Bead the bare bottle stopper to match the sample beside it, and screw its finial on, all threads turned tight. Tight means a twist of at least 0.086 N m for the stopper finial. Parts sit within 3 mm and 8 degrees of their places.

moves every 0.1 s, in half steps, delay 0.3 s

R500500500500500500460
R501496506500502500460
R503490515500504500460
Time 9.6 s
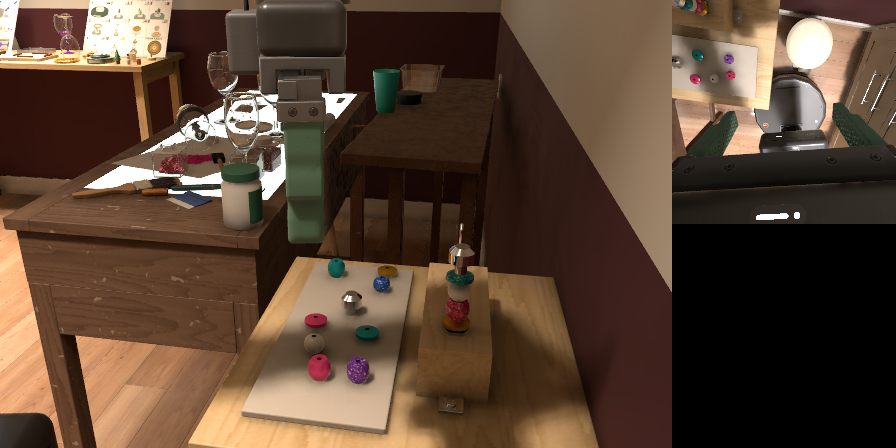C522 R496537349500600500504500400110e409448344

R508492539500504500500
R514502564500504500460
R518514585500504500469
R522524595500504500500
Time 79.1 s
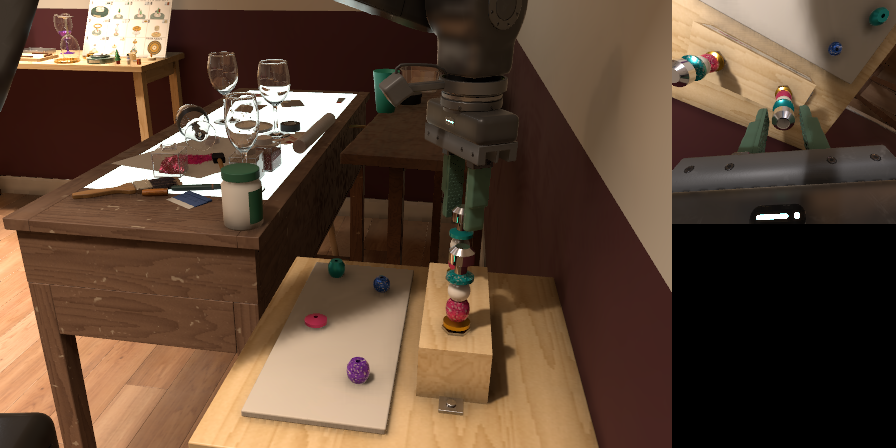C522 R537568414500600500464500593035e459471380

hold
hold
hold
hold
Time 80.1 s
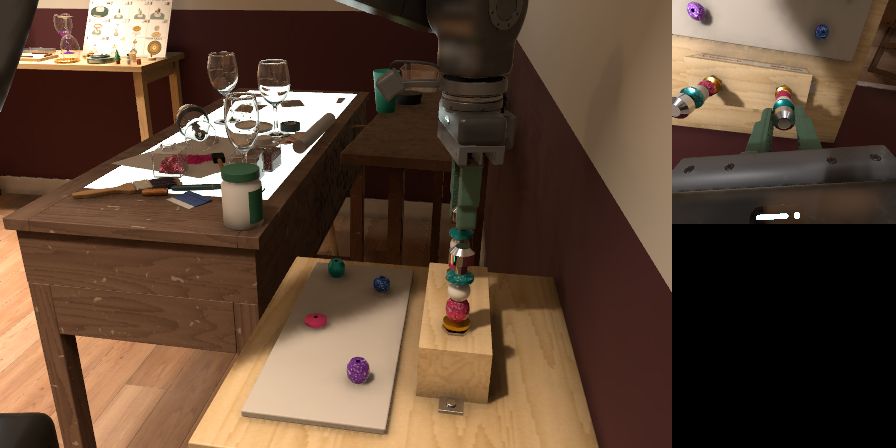C522 R537568414500600500506500600024e459470380

R497498498500612500500
R497498498500614500500
R498498499500614503500
R498498499500612503500
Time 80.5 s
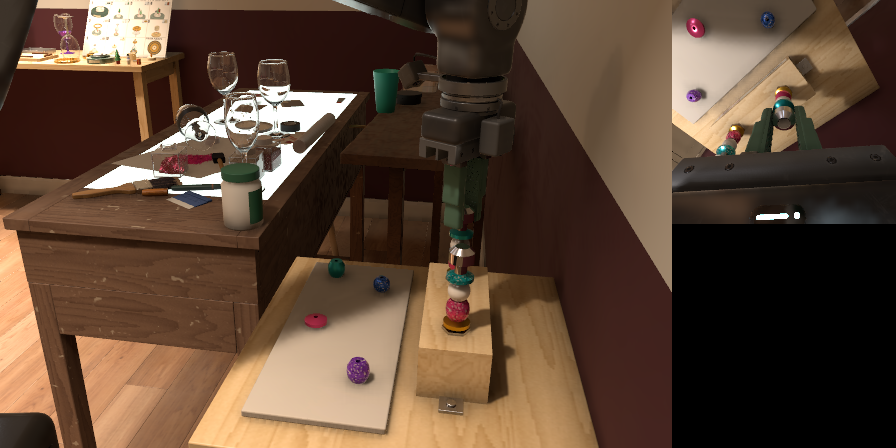C522 R537568414501600500578499562024e459470380

R497498498502612501500
R497498498500614500500
R498498499500614500500
R498498499502614501500
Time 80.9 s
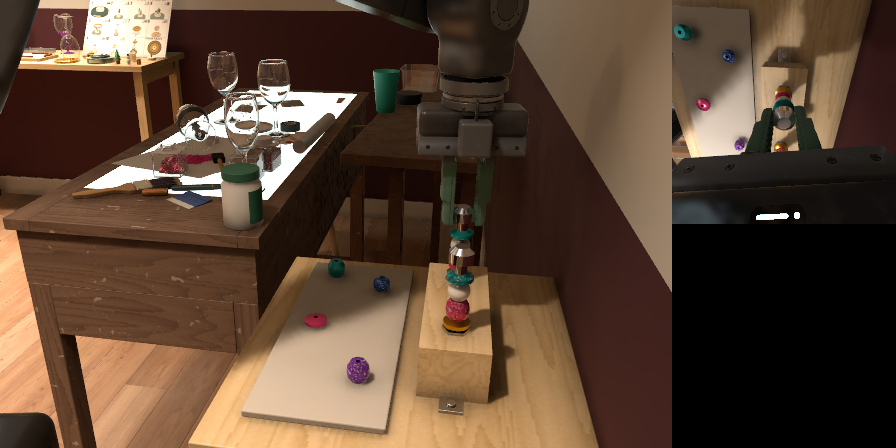C522 R537568414500600500599500484024e459471380

R498498499502614501500
R498498499502614501500
R497498500500612500500
R497498500501612498500
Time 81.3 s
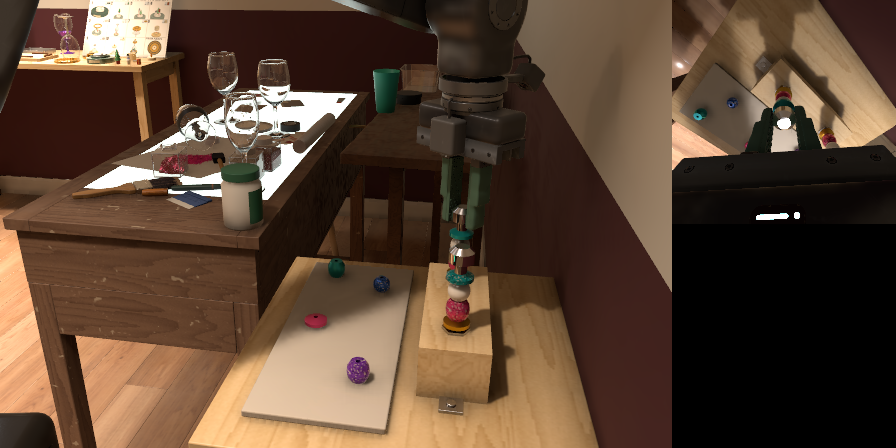C522 R537568414500600500554500416024e459471380

R498498499501614498500
R498498499503614500500
R498498499503614500500
R498498499501614498500
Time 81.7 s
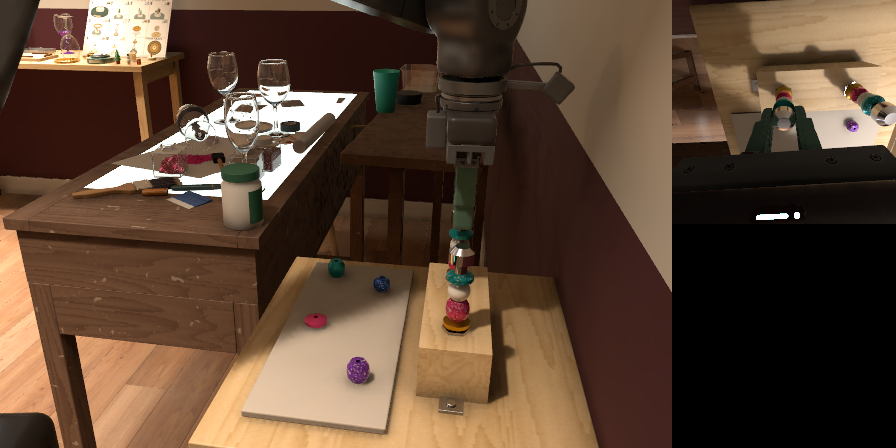C522 R537568414500600499475499403024e459471381

R498498499501614498500
R498498499501616498500
R498498499500616500500
R498500499500614500500
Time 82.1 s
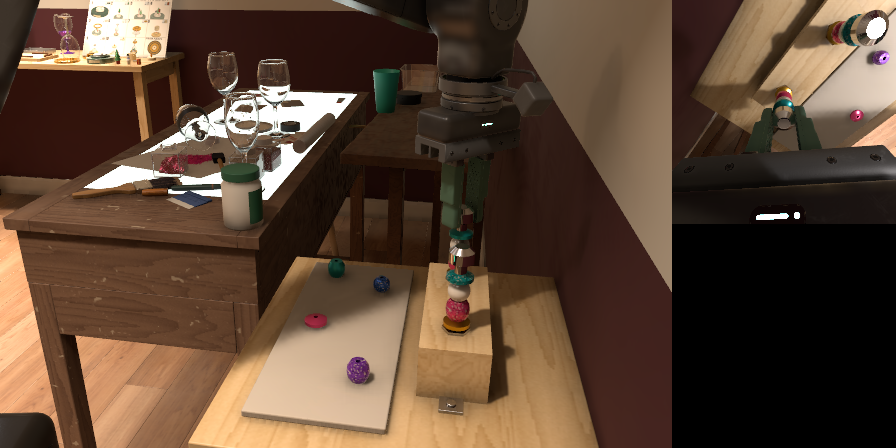C522 R537568414500600500407500462024e459471380

R498500496500616500500
R498500496500608500500
R497498498500570500500
R498498499
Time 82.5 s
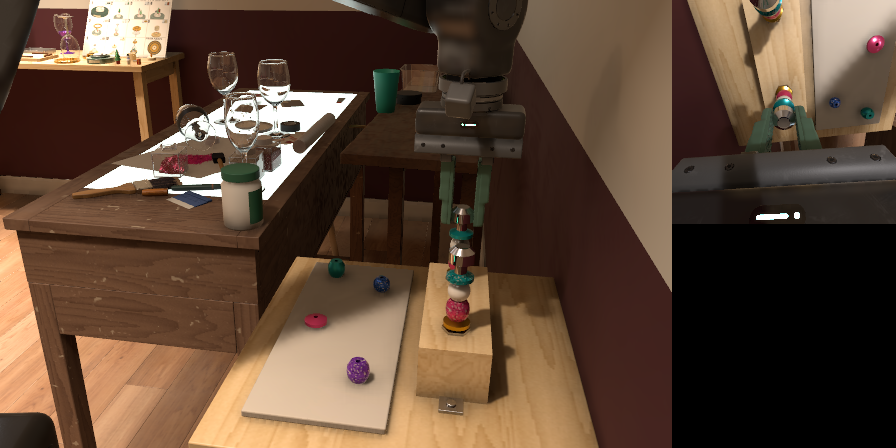C522 R537568414500600500406500534025e459471380

hold
hold
R498498499500502500514
hold
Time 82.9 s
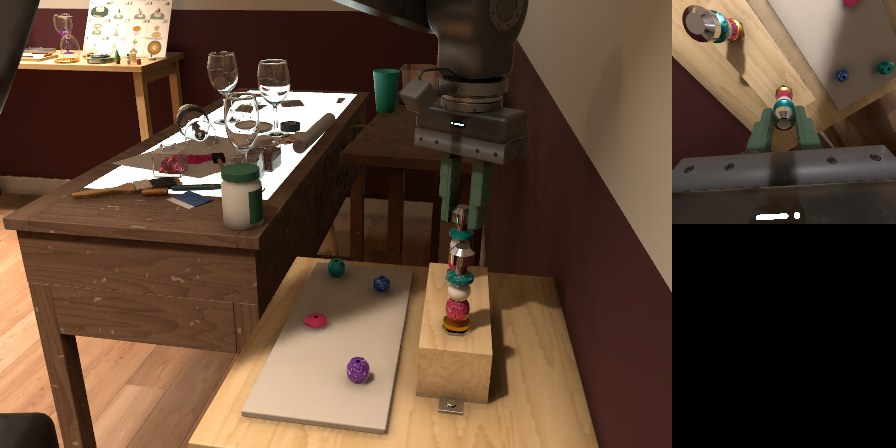C522 R537568414500600500427500568024e459471380

hold
hold
hold
hold
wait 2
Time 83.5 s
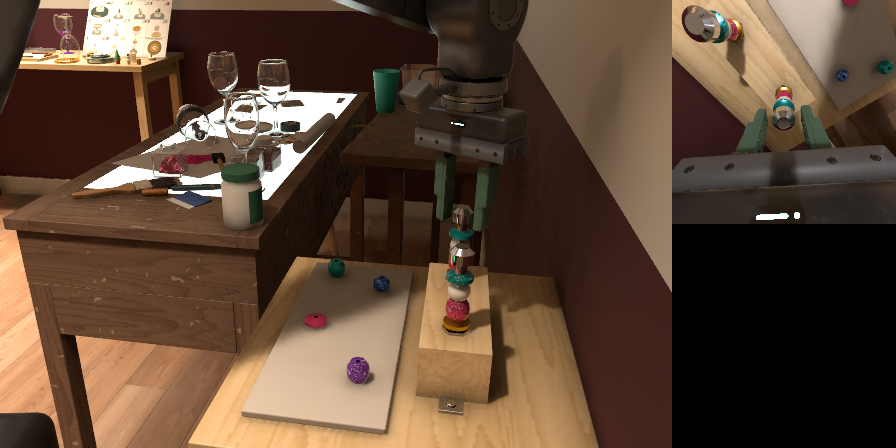C522 R537568414500600500427500569038e459471381

R497484498501500498527
R496466499
R488440499
R482422501
R470422502
R464436505
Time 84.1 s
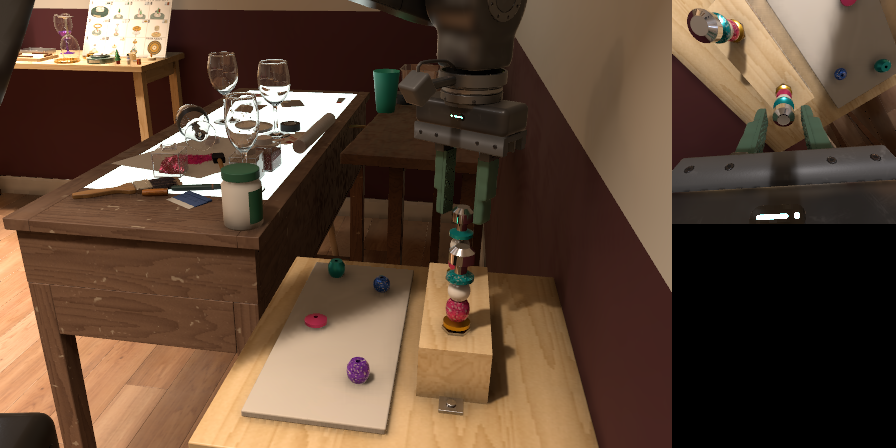C522 R536563414500600500428500569041e457468379

R466458504
R476474502
R487488500
R494496498
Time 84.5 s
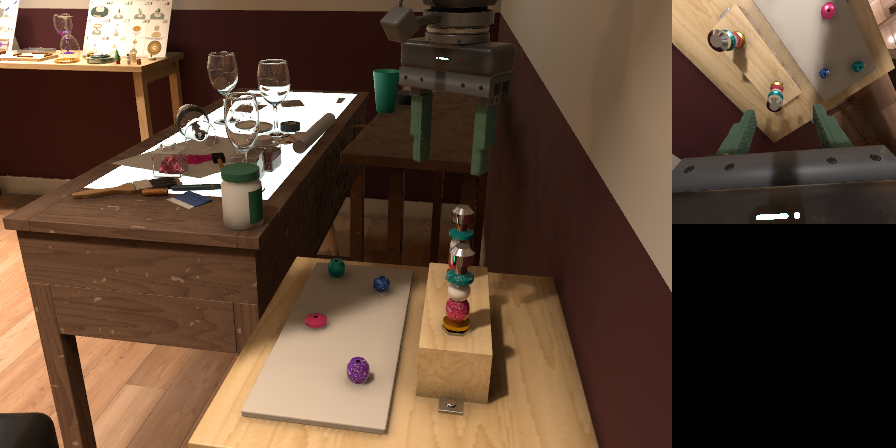C522 R531550415501600500428500569065e451464376

hold
hold
hold
hold
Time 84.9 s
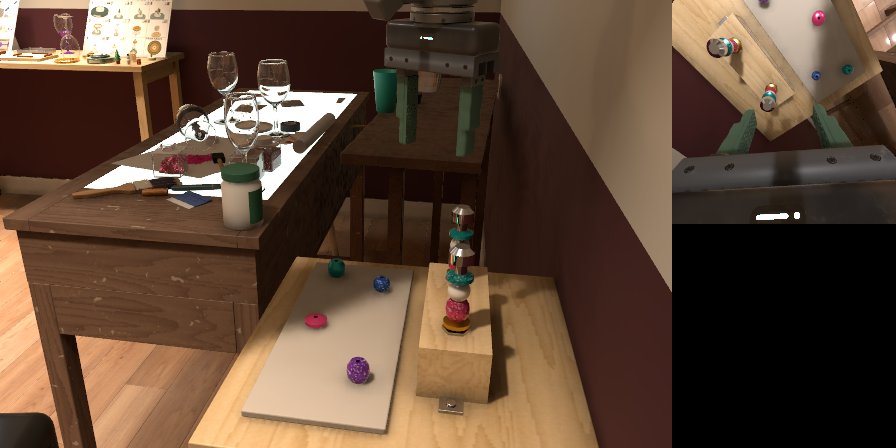C522 R528547415501600500427500569065e448463376

hold
hold
hold
hold
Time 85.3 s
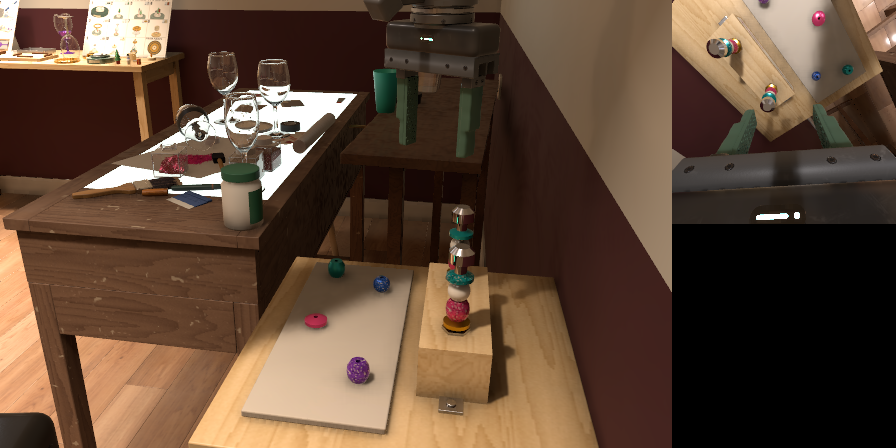C522 R528547415500600500428500569065e448463376

hold
hold
hold
